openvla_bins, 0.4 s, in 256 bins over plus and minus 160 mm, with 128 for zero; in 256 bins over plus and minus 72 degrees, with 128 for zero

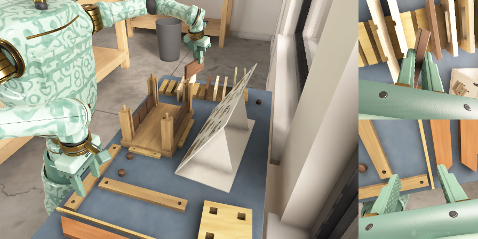R -234 161 663, -1 80 59, -31 56 -77, 56. L 89 -274 1194, 12 68 72, 79 37 -48, 11. Base. Camera 682, 0 -80 -60

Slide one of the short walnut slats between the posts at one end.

128 128 128 128 128 128 129 101 119 62 128 171 161 1 128 128 128
